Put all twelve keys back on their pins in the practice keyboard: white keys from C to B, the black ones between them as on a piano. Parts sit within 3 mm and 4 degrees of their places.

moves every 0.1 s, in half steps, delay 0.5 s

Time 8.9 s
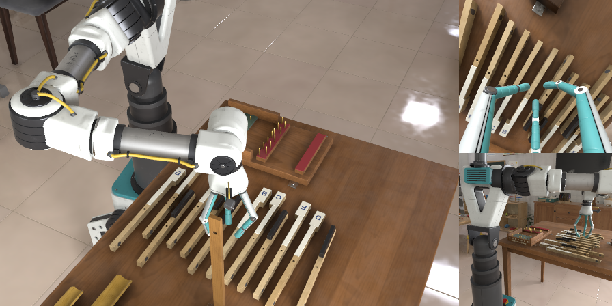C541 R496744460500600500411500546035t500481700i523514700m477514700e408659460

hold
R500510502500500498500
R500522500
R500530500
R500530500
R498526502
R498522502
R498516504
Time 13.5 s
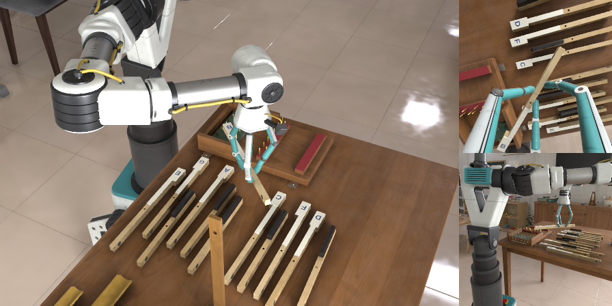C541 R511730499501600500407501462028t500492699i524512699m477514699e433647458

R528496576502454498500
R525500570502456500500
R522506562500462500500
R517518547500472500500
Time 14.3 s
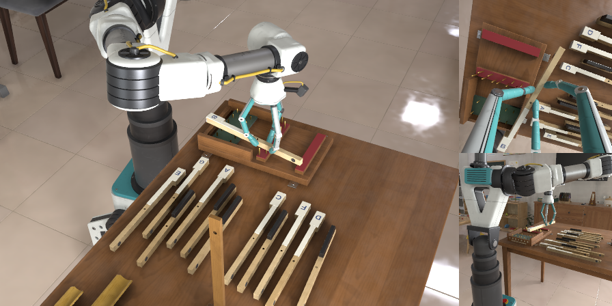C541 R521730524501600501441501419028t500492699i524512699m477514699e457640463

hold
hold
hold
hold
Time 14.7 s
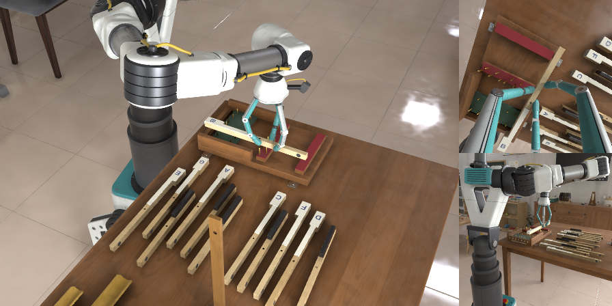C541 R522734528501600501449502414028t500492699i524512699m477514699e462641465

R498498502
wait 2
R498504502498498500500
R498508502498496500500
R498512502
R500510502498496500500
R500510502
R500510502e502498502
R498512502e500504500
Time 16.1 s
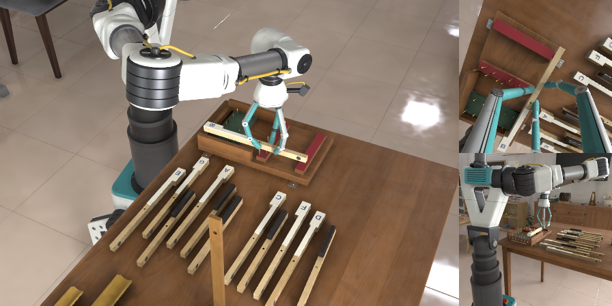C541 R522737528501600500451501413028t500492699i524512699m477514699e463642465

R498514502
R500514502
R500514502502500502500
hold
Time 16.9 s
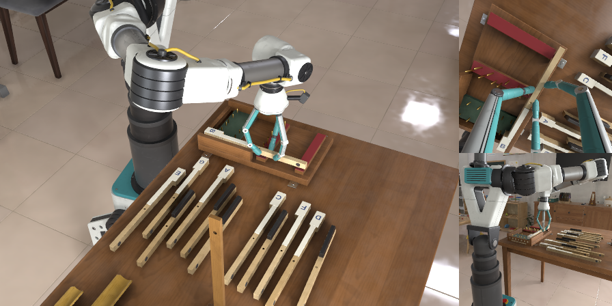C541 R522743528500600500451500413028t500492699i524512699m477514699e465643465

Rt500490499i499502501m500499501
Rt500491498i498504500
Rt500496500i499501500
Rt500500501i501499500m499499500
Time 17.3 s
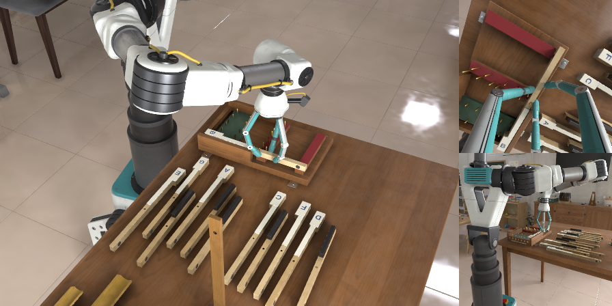C541 R522744528500600501451501413028t500492699i524512699m477514699e465644465

hold
Rt500502501m499499499
hold
Rt500501500m500499498
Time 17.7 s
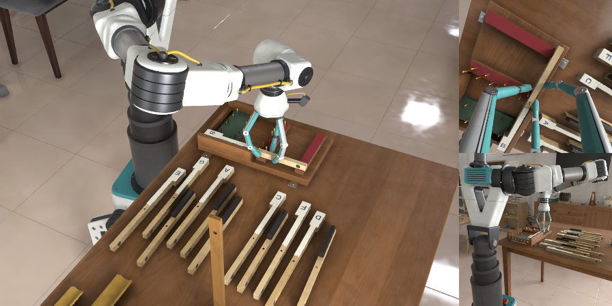C541 R522744528500600501451501413035t500481698i522515700m477513700e465644465

hold
Rm501498500
Rm501498501
Rm501498502
Rm501499502
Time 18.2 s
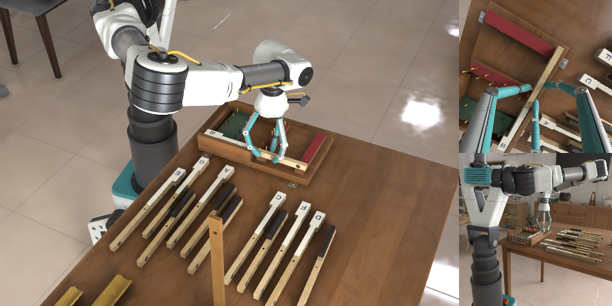C541 R522744528500600501451501413034t500483699i523513700m477513698e465644465

R498496500m501499502
R498490498
R496472498m500499499
R496452498498502500500m500500498
R491436489498510500500m499501498
R486434477498520500500t500499500
R476450462500532500500e438490482
R469470453500538500500e430498481
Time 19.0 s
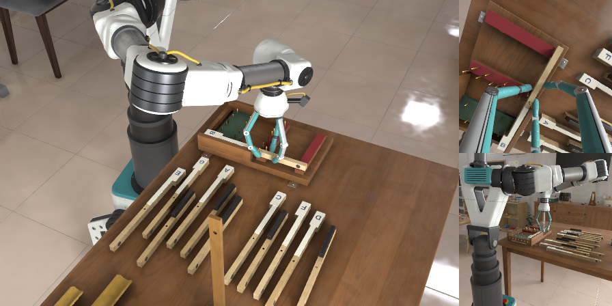C541 R522743527500600501451501413033t500483699i523513700m478512701e464644465

R465488447500544500500
R463494447500546500500
R459498450498546500500
R459498450498546502500
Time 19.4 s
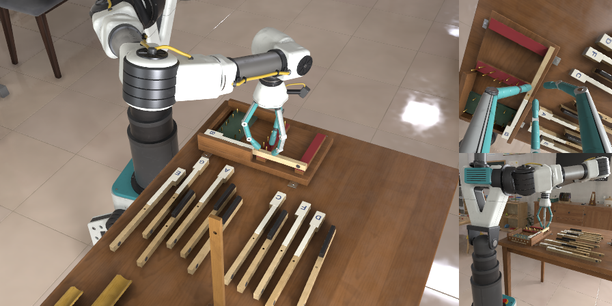C541 R521733524500600500445500417034t500483699i523513700m477513699e458640463

R457498452498544502500
R455498452500546502500
R451498455498544500500
R451498455498546500500
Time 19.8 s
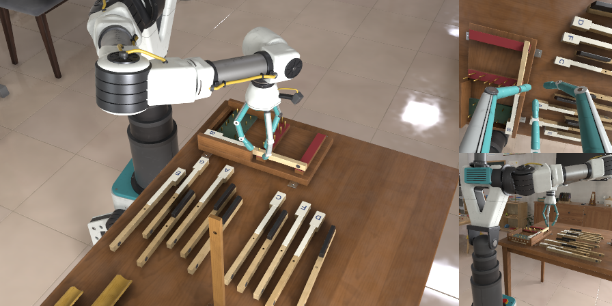C541 R516731516500600501428501431034t500482699i523513700m477513699e448641461

R449498457498546500500
R450498459500546500500
R446498459500544502500
R444498461498544502500
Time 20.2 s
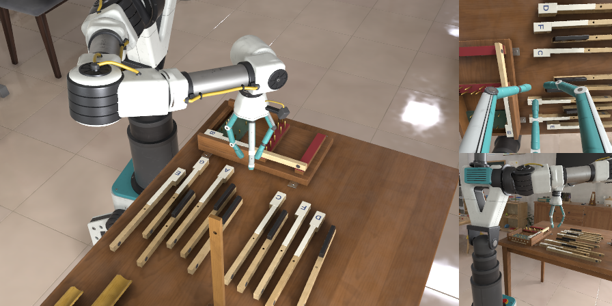C541 R509731507500600501412500453034t500482699i523513700m477513699e435646458

R442498464498546502500
R440498464498546500500
R440498464498546500500
R436500466498544500500e418550528
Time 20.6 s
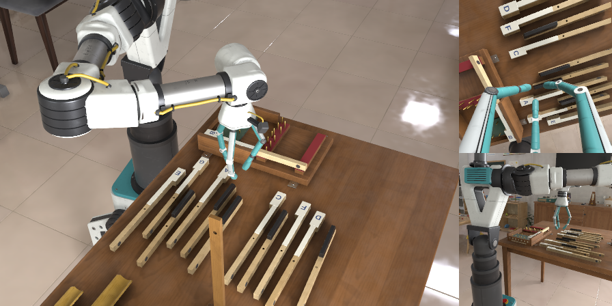C541 R500731499500600500402500479034t500482699i523513700m477513699e422651458

R437508468500544500500e421554532
R437520470500544500500e421556536
R441538474500540502500e429550535
R452552479498532502500
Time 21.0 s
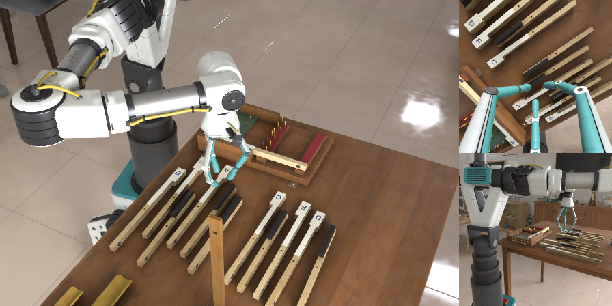C541 R489731491500600500401500510034t500482699i523513700m477513699e404660461

R467556489498520502500
R483550496498510500500
R494532501
hold
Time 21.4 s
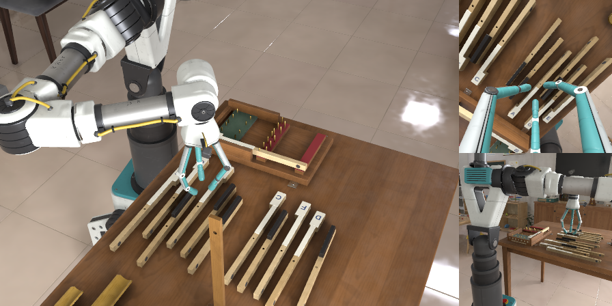C541 R478734485500600500407500536034t500482699i523513700m477513699e390669466

hold
hold
hold
R498508504
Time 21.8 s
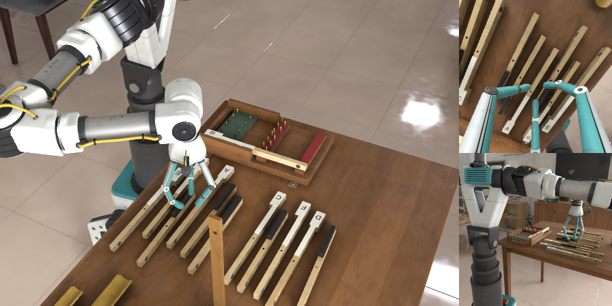C541 R473742482499600500412499547034t500482699i523513700m477513699e386671469

R498518504
R498528502
R500528502
R500526502
R500522502
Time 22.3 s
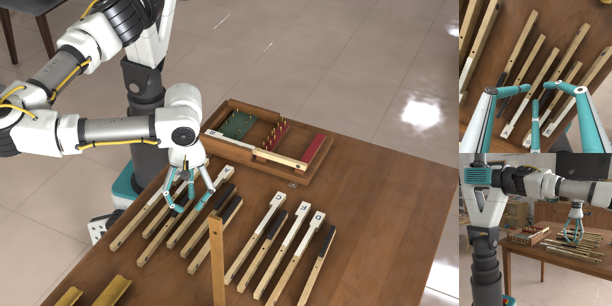C541 R473744482500600500412500547034t500482699i523513700m477513699e385671469

R498516502
R500510502
Re498494500
hold
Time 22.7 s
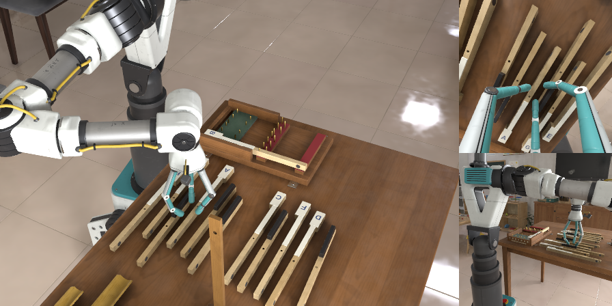C541 R473749482499600500412500547034t500482699i523513700m477513699e386671468

R498498502
hold
hold
Rt500511500
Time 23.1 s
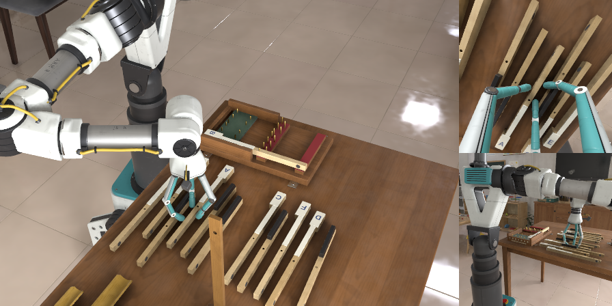C541 R473752482500600500412500547034t500482699i523513700m477513699e386670468

hold
Rt500509500
Rt500506499i500499499
Rt500508499m500499501
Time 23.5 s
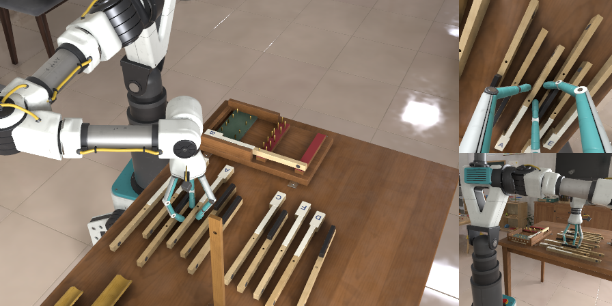C541 R473753482499600500412500547034t500482699i523513700m477513699e386669468

Rt500509499i500497499m500498501
Rt500509498i500495499m500496501
Rt500508497i499493499m501495500
Rt500507495i499491499m501493499
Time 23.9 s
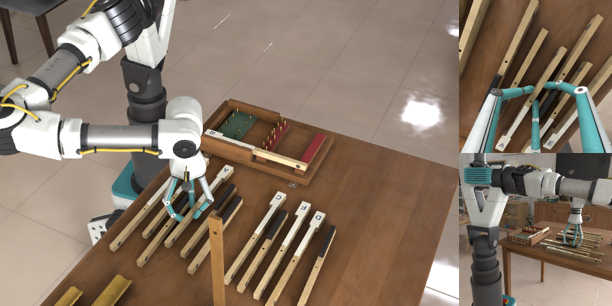C541 R473752482500600500412500547029t500492700i523514700m477514699e386669468

hold
hold
hold
hold
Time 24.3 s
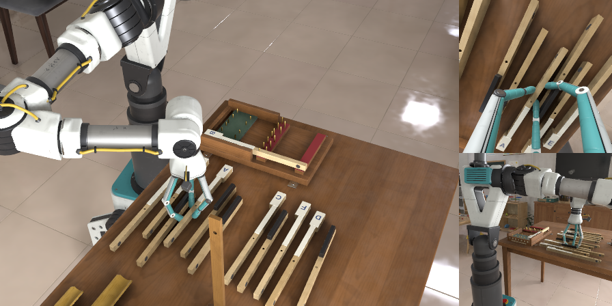C541 R473752482500600500412500547028t500494701i523515699m477515701e386670468

R500476502
R500450504500498500500
R509422507500494500500
R519408512500488500500
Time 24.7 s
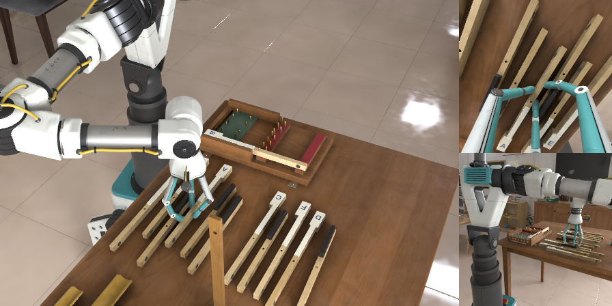C541 R473752482500600500412500547028t500493699i524513699m477514700e386670468

R541412524500476500500
R556424535500466500500
R566446542500458500500
R569462543500456500500
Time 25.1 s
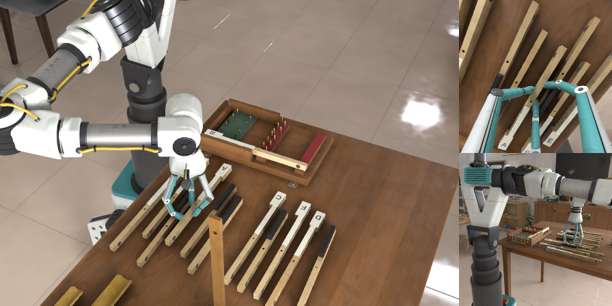C541 R473748482500600500412500547028t500492699i524513699m477514700e386669468

R567478546500454500500
R565488546500454500500
R563494548500454500500
R561496550500454500500
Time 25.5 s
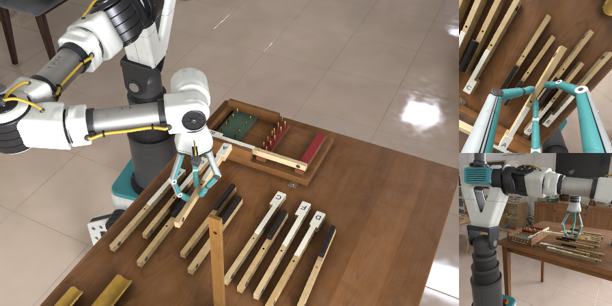C541 R479735485500600500407500536028t500492699i524513699m477514700e392665465

R559498550498454500500e585462490
R557498553498456500500e584462494
R553498553500456500500e582464500
R552496555500456500500
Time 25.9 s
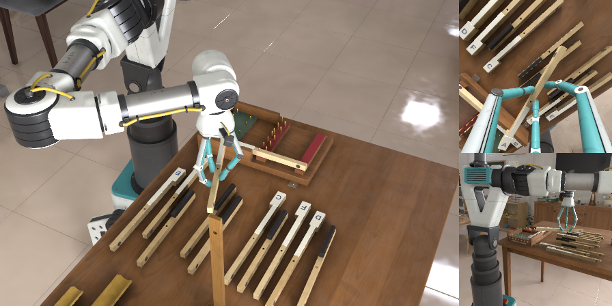C541 R492730493499600499400499506028t500492699i524513699m477514700e413656459

R550496555500454498500
R548496558500454498500
R546496560500456500500
R544498562500456500500
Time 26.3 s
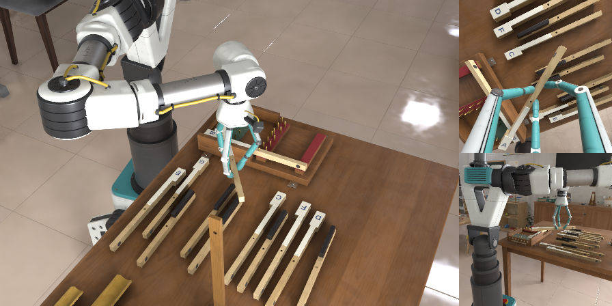C541 R502730502499600498402499479028t500492699i524513699m477514700e429648458

R542498562500456500500e578480520
R540498562500454500500
R539496565500454500500
R535498565500456500500
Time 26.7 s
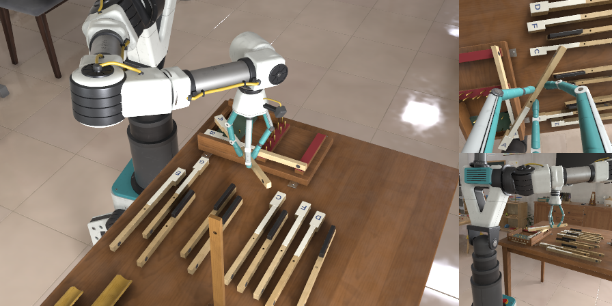C541 R511730511500600498412499453028t500492699i524513699m477514700e444644459

R530502561500460500500
R525508554500466500500
R518518540500474500500
R511524527500482500500
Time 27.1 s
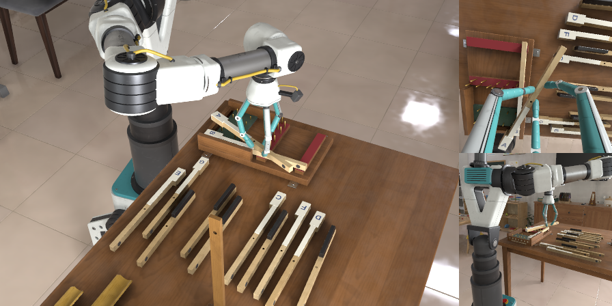C541 R518730522499600497427498431028t500492699i524513699m477514700e458640464

R504520516
R501510508
hold
hold
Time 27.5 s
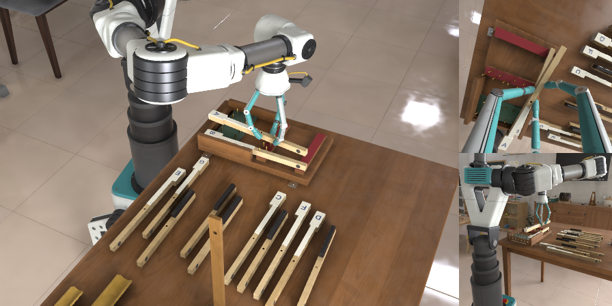C541 R524731532500600497446497416028t500492699i524513699m477514700e469640468

hold
R500500502498498502500
R500504502494496505500
R500508502
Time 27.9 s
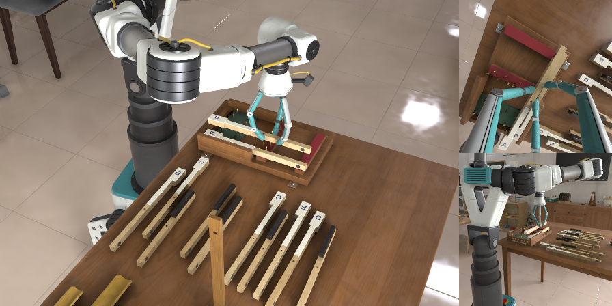C541 R525735534500600497451497413028t500492699i524513699m477514700e472641469

R500510502
R498510502
R498510502e500500500
R498510502
R500512502
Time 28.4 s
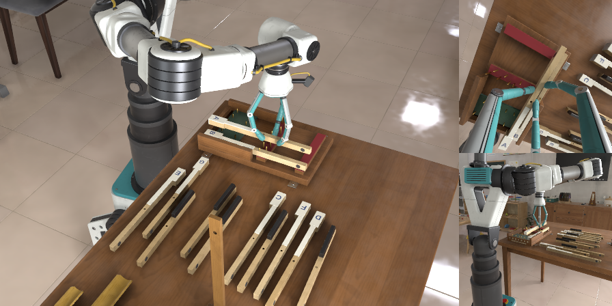C541 R525735534498600496452495413028t500492699i524513699m477514700e474641470

R500512502
R498514502
R498514502
R498516502
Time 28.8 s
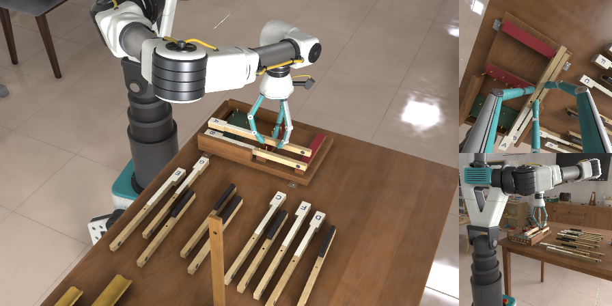C541 R525737534498600495452494412028t500492699i524513699m477514700e474641470

R500516502500500502500
R500514502
R500508502
hold
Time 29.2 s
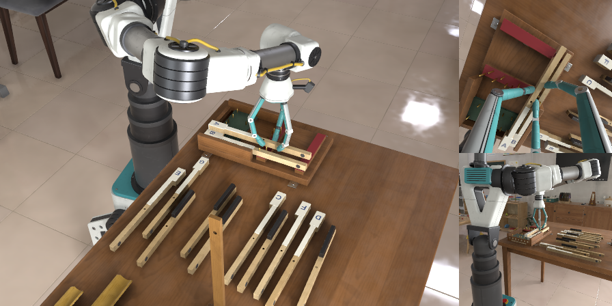C541 R525740534498600495452494412028t500492699i524513699m477514700e475642470

R498500502
hold
hold
Rt500489500i499501500m500499499
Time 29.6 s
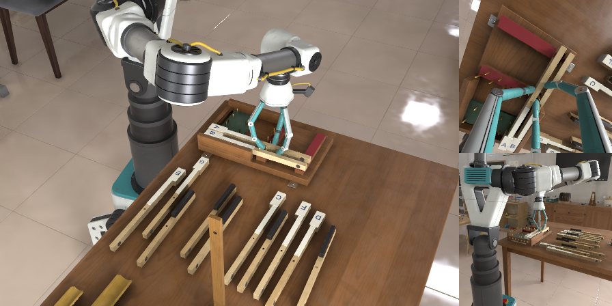C541 R525743534497600495452494412028t500492699i524513699m477514700e476644471

Rt500490499
Rt500491498i498502500m499500498
Rt500496500i500501500
Rt500500501
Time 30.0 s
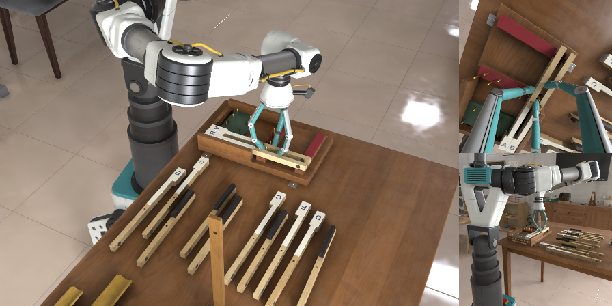C541 R525744534497600495452494412028t500492699i524513699m477514700e476644471

Rt500502501i501499500m500499501
Rm501499502
Rm501499503
Rm502499503
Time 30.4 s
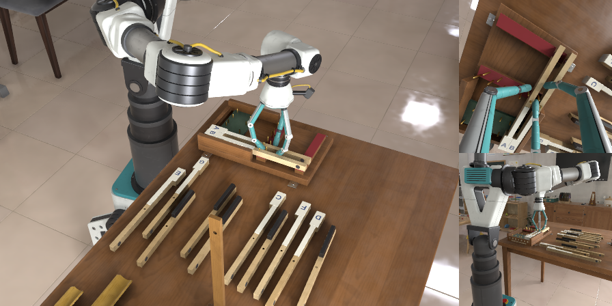C541 R525744534497600495452494412034t500482698i523514699m477513699e476644471

Rm502498501
Rm502498499
Rm501499496
Rm497501496
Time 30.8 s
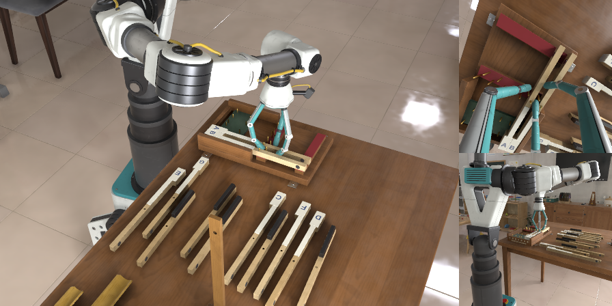C541 R525744534497600495452494412035t500483699i523513699m476514699e476644471

Rm495501496
R498496500m495501498
R496490498m499500501
R496470498m502499502
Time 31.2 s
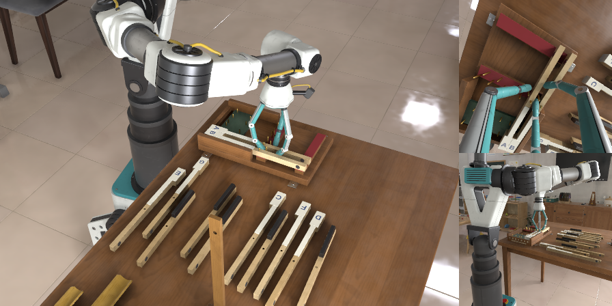C541 R525744534497600495452494412033t500483699i523513699m478513700e476644471

R498450496m503499502
R498436482500510500500t500500501
R496434464500520500500
R496452440500532498500
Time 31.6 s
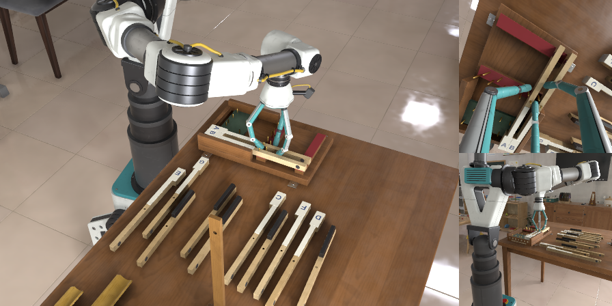C541 R525744534497600495452494412036t500483699i523513699m474514697e476644471

R495472426500540498500e431500471
R496490416500544498500e431506473
R495496414500546498500e431510475
R495496414500546498500e431512477
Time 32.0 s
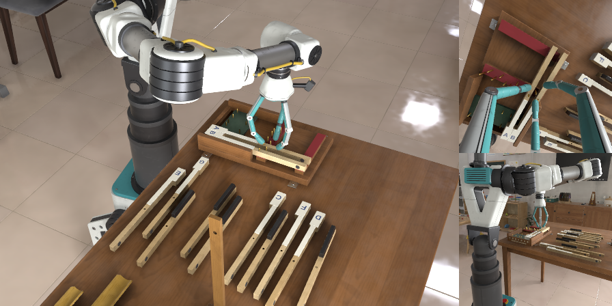C541 R525734531497600495448494415034t500483699i523513699m476513699e471641468

R494496414500546496500
R495498414500546498500t500499500
R495500414500544498500
R495498414500544498500
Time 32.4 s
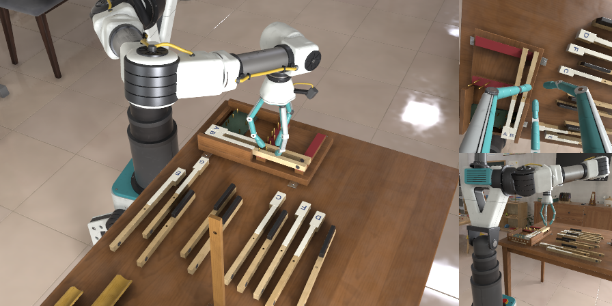C541 R524731517497600497429496430034t500483700i523513699m476513699e459641464

R495498414498546498500
R495496414498546498500
R495498414498546498500
R495498414500546498500
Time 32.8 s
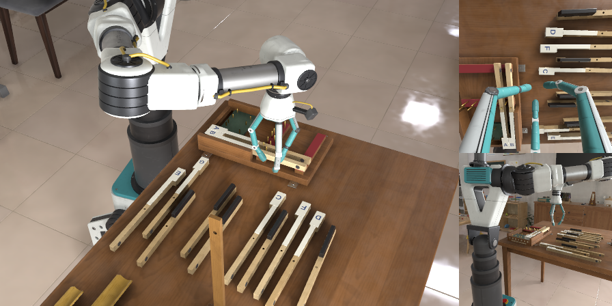C541 R524731503498600498414497450035t500482700i523513699m476513699e451643461

R495498414500546498500
R495496414500546498500e474504497
R495496414500544498500
R495496414500544498500
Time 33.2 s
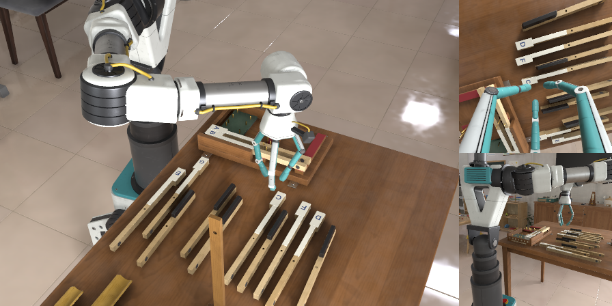C541 R523731486498600498402498478035t500482700i523513699m476513699e441646459

R495498414500546498500
R495508414500546498500
R496518416500544498500
R495538426498538498500
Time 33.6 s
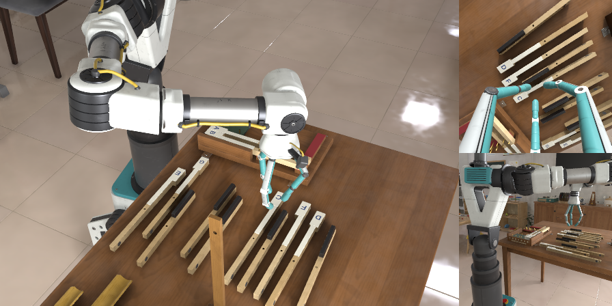C541 R523731471499600500400499506035t500482700i523513699m476513699e436647458

R496552442498532500500
R496558464498520500500
R498552484
R498532498
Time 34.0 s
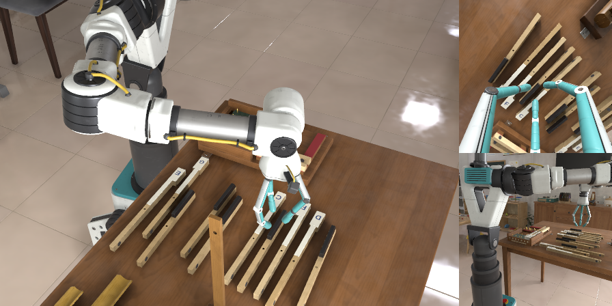C541 R523733455500600501405500532035t500482700i523513699m476513699e434649458

R498512502
hold
hold
R500508504
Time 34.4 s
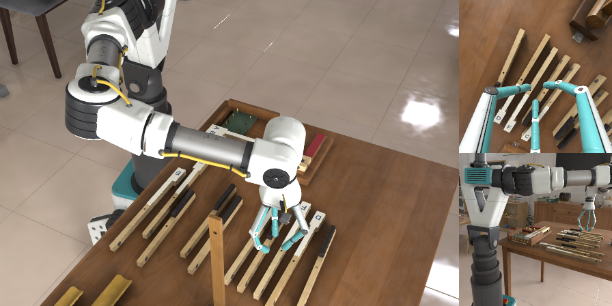C541 R522741447500600500411499546035t500482700i523513699m476513699e435651458

R500518504e508498501
R500526504
R500526502
R498526502
R498522502
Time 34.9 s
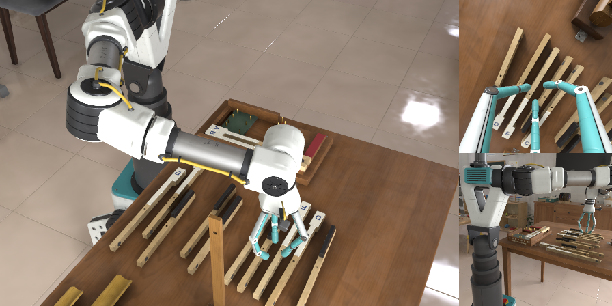C541 R522744447500600500411500546035t500482700i523513699m476513699e435653458

R498516502
R498510502
hold
hold
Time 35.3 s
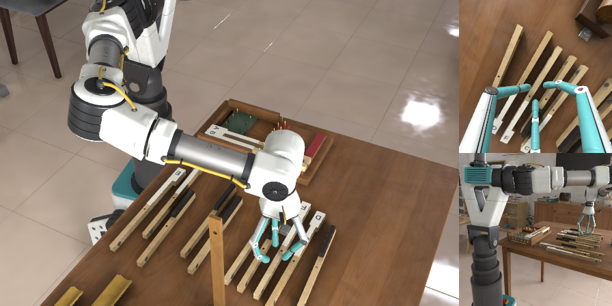C541 R523749447500600500411500546035t500482700i523513699m476513699e437653458

hold
Rt500512500
hold
Rt500508500
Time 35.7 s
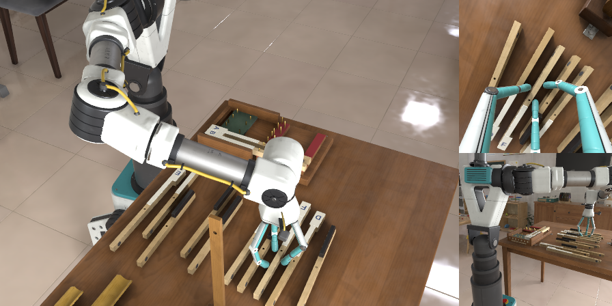C541 R522752447500600500411500546035t500482700i523513699m476513699e437654458

Rt500506499m501500501
Rt500508498m501499501
Rt500509497i499498500m501498501
Rt500509497i499496500m502496500
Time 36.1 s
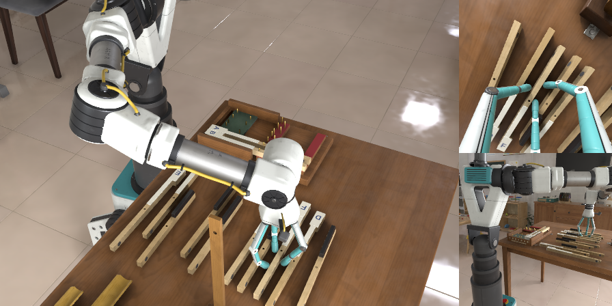C541 R523753447500600500411500546030t500489700i523513699m476513699e437654458

Ri499493500m502494499
Rt500508497i499491500m502492498
hold
hold
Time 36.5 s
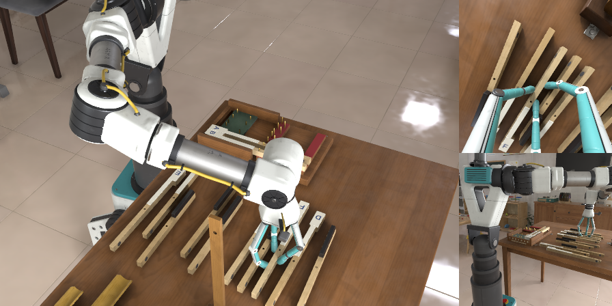C541 R523753447500600500411500546029t500493700i523515700m477515700e437654458

R500474504
R500450504
R501420512500496498500
R500406524500490500500
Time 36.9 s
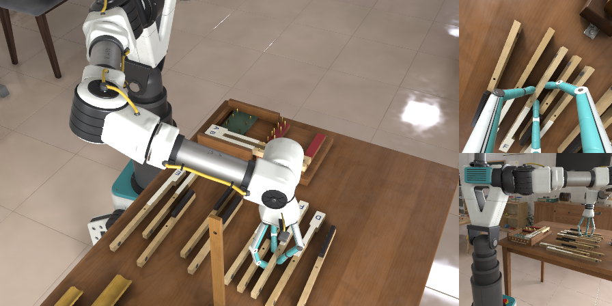C541 R522753447500600500411500546028t500493700i523514700m477514700e437654458

R501408552500478500500
R506420578500468500500
R508444598500460500500
R510462603500456500500e512484501
